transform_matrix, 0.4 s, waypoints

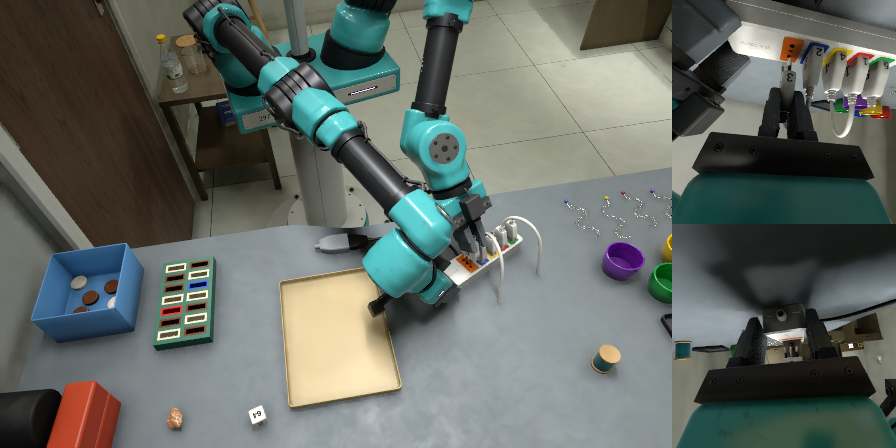R 819 21 33, -16 55 -82, -96 -27 0, 49. L 800 89 101, 56 17 -81, -27 96 1, 13. Camera 1240 -261 799, -63 15 -76, 32 94 -8
right matrix: 0.220 -0.963 -0.157 0.819 -0.789 -0.271 0.551 0.021 -0.573 0.003 -0.819 0.033; gripper: 0.049
left matrix: -0.779 -0.274 0.563 0.800 -0.216 0.962 0.169 0.089 -0.588 0.010 -0.809 0.101; gripper: 0.013

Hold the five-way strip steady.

right matrix: 0.220 -0.963 -0.157 0.819 -0.790 -0.270 0.551 0.021 -0.573 0.003 -0.820 0.034; gripper: 0.039
left matrix: -0.778 -0.275 0.565 0.800 -0.211 0.961 0.176 0.089 -0.592 0.018 -0.806 0.089; gripper: 0.000
